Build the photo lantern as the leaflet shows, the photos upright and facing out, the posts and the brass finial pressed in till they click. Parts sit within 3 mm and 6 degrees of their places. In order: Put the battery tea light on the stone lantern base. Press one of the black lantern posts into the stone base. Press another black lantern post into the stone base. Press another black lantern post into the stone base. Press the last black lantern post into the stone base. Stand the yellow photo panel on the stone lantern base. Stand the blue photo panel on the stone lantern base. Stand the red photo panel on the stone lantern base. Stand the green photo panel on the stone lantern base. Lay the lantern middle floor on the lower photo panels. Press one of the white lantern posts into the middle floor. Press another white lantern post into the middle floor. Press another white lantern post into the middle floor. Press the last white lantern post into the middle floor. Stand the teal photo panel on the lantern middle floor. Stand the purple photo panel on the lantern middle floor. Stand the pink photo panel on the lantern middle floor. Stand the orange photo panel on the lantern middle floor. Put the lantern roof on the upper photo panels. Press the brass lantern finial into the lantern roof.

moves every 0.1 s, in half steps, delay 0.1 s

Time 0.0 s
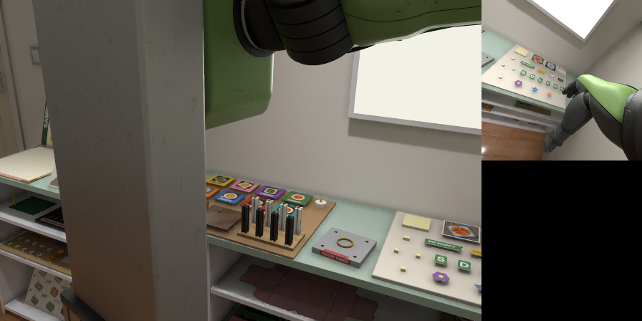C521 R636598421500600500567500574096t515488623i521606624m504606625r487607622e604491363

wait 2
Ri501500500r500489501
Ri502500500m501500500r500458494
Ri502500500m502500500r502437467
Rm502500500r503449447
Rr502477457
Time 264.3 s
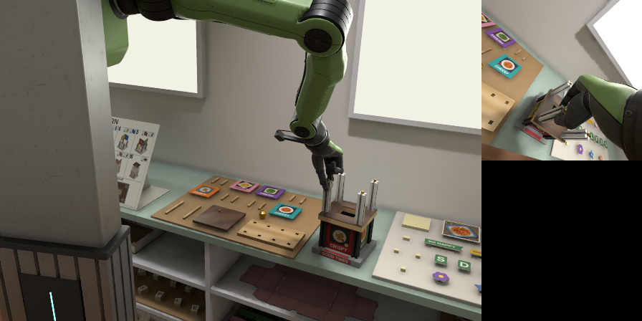C521 R562618521517598486556502583005t514532624i515561626m506544568r490541560e540513461

R498504499
R498504499
R499506497502500501500
Rt502507498
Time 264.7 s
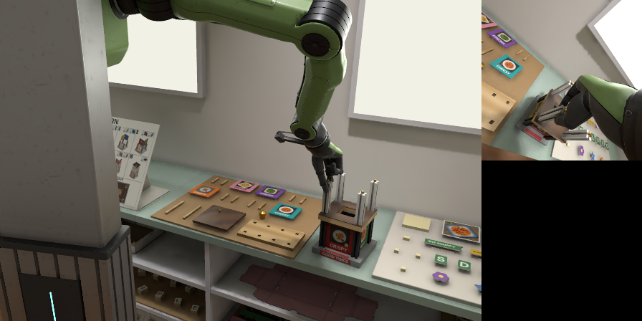C521 R562619521517598487556501583005t514532624i515561626m506544568r490541560e539515459

hold
hold
R499504502503504497500
R499508502505508498500t500506499i501494499
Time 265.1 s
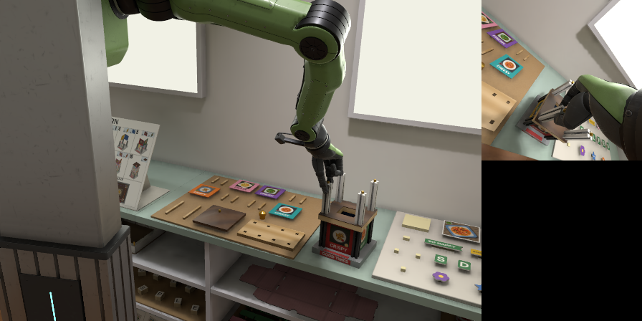C521 R562620521517598488556501583005t515532624i515561626m506544568r490541560e538517457

R501512498503506497500r500500501
R501514498i501495499m500500501
R501518498501500498500t501505499
R499520497r500500501
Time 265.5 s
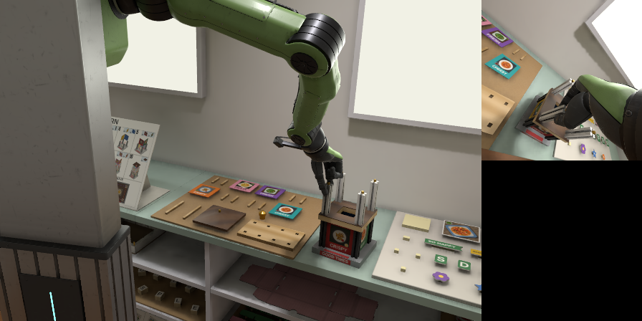C521 R562622520518598490559498581005t515532625i516561626m506544568r490541560e535524453

R500518496m500500501
R500520494500502500500r500500501
R502520494500502500500i500496499
R504516495t500505499i500495499
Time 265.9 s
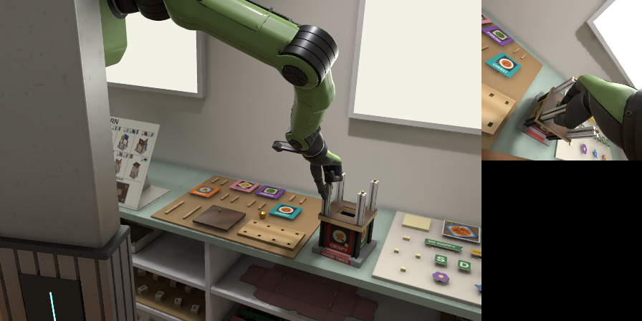C521 R562624520519598490559497580006t515531625i516560626m506545565r490541561e533527452

R504504500m500499505
R503492503499500502500
R505488504
R504488501
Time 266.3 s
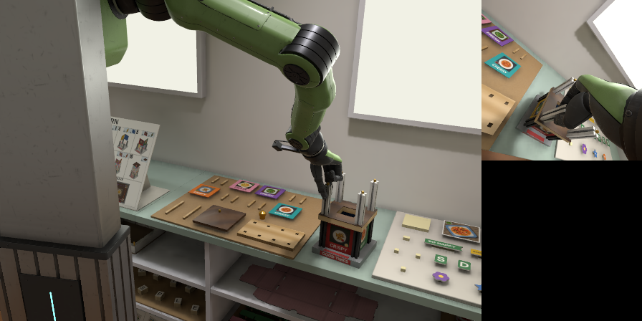C521 R562623521518598490559497581006t515531625i515560626m506544568r490541562e535524453

R500490500
hold
hold
hold
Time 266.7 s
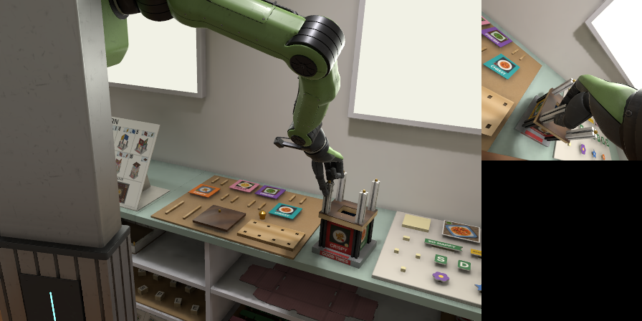C521 R563622521518598490559498581006t515531625i515560626m506544569r490541562e536522454

R498502499
R496504499t500504499i500496499
Rt500501500i500499500
Rt500499500i500501500
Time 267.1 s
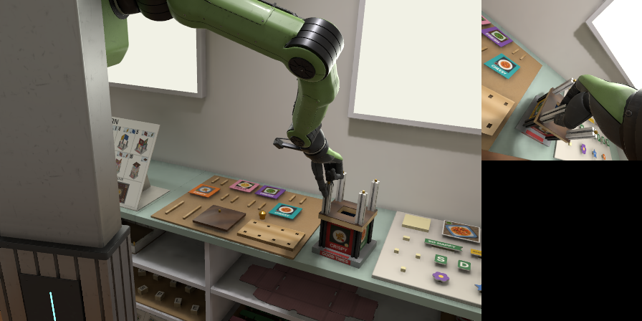C521 R562622521518598490559498581006t515531625i515561627m506544570r490541562e535523454

Rt500498500i500502500
Rt500497500i500503500
Rt500496500i499505500
Rt500494499i499507499m500500502r500499502
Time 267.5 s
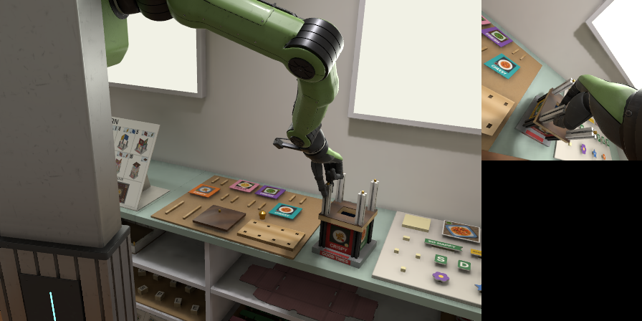C521 R562622521518598490559498581011t515528625i515564627m506544570r490541562e535523454

Rt500497499r500499503
Ri500503499m500500502r500499503
Rt500501500m500500502r500500502
Ri500499500r500500502
R500490500m500500502
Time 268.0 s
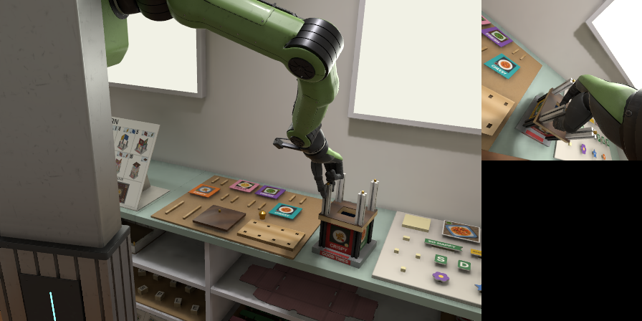C521 R562622521518598490559498581016t515525624i515569625m507544572r490540565e535523454

R500480500497500501500
R500470500494502500500
R499468502493506497500
R497472503491506495500
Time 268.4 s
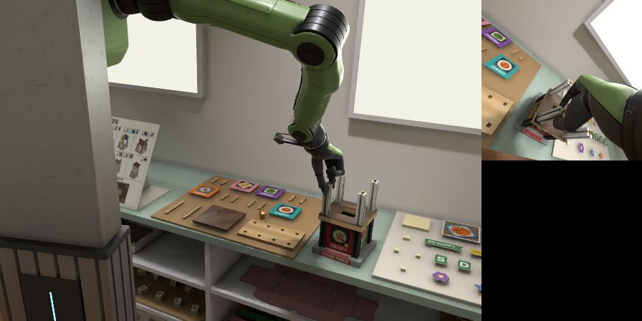C521 R563618521518597487560500580015t515526624i515568625m507544574r490540566e541512462

R497478501494506493500
R498486499495504496500
hold
hold
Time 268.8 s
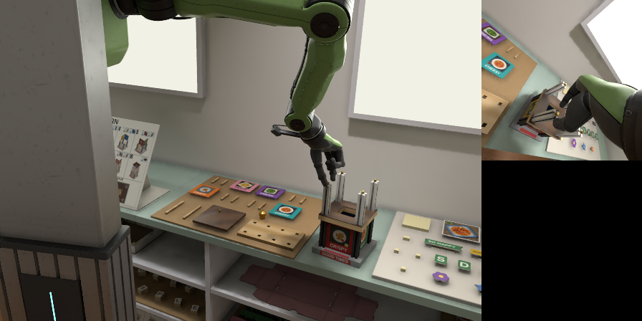C521 R562614521521596482563501578015t515526624i515568625m507544574r490540566e544505470

R500500500
hold
Rt500496501i500506501m499500504
Rt500485502i500518502m499504521
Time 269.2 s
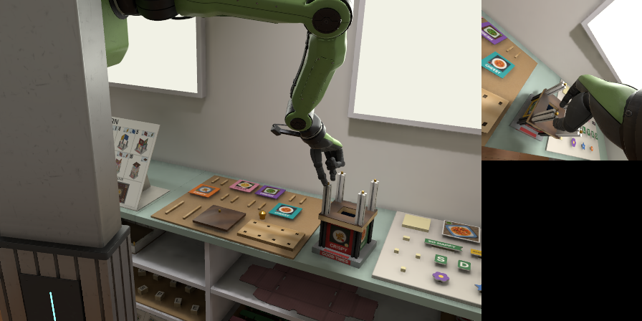C521 R562614521521596482563501578016t515525625i515569626m506544575r490540566e544505471

Rt500472501i506529501m498526543
Rt500468498i506527499m497551545
Rt500477496i506520496m499557527
Ri504510497m503535507
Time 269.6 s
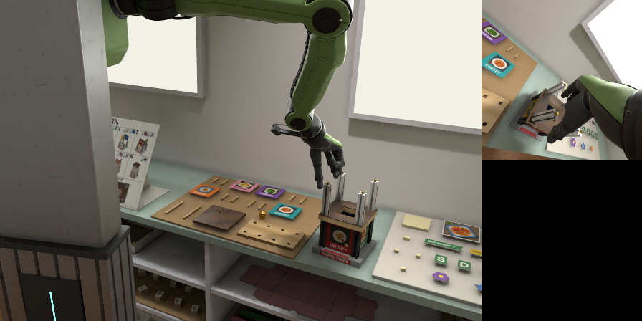C521 R562614521521596482563501578087t515492624i521600626m503589626r490540566e544505471

Ri503506498m503517500
hold
R499498504501498498500t500503501i501499500m500499500
R495490519498488495500m500497500
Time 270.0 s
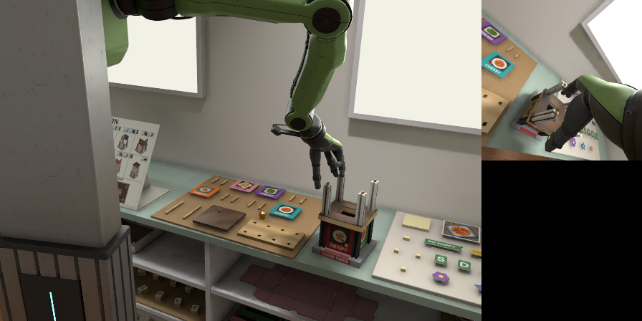C521 R562614521521596482563501578096t515489623i523602626m506605625r490540566e544505470

R491480539494474493500
R498476561491456495500
R509480572492446499500
R520488559494446504500
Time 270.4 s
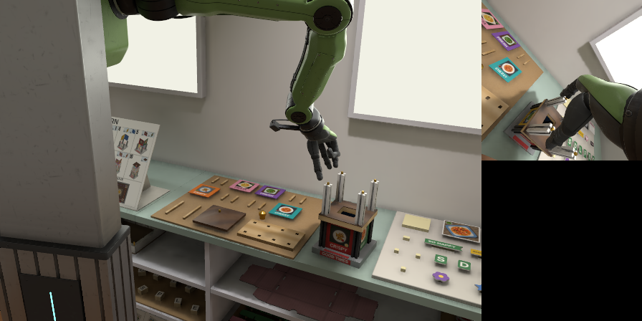C521 R562609533529594485538503593093t515491624i523598627m506602625r490540566e545502475

R527498536496450509500
R529502513501456513500
R529500498502460516500
R527500485502464516500
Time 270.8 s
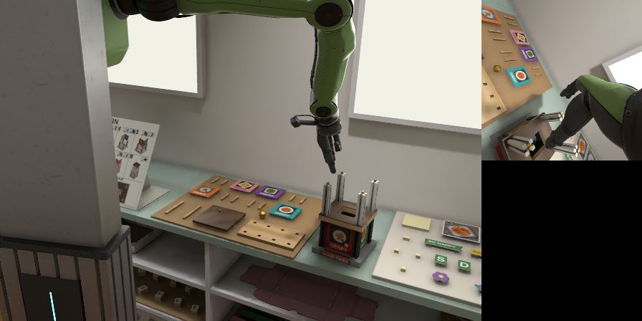C521 R568609537525597493504506600093t515492624i523598627m506602625r490540566e545502475

R527496474503464514500
R528496461505466515500
R530494445505466515500
R531494424504468512500
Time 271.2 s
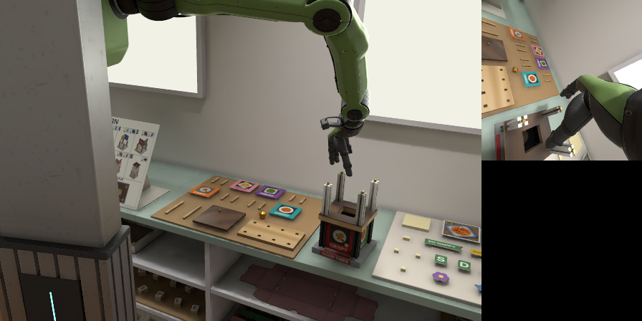C521 R574609530515599501478502598093t515492624i523598627m506602625r490540566e544505471

R531496403505472510500
R529498385503478508500
R527500373502486505500
R524500372501494503500
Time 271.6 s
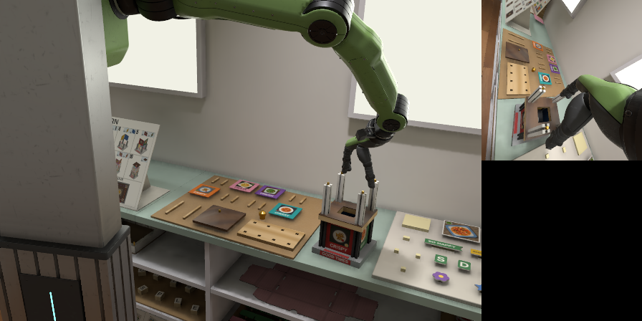C521 R581608506509599506462498593093t515492624i523597627m506602625r490540566e542510464

R520500377502498501500
R515500401501502498500
R508500428
R503500465
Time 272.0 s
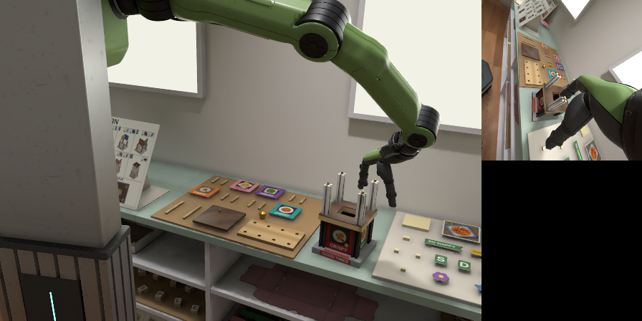C521 R585608485510599508462497592093t515492624i523597627m506602625r490540566e538515456

R500500489
hold
hold
hold
